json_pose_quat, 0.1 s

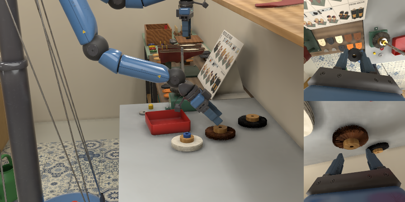R 613 -436 74, 65 -28 -71, 39 92 0, 68. L 680 76 312, 0 0 -100, -54 -84 0, 38. Base. Camera -56 -1913 682, 25 91 -32, 96 -28 -4
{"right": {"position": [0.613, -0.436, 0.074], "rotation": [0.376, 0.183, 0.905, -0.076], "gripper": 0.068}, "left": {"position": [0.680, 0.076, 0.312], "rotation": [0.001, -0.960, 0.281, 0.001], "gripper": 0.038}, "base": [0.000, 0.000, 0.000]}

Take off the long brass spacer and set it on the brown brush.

{"right": {"position": [0.602, -0.408, 0.096], "rotation": [0.378, 0.158, 0.910, -0.065], "gripper": 0.046}, "left": {"position": [0.679, 0.076, 0.312], "rotation": [0.000, -0.960, 0.281, 0.001], "gripper": 0.028}}
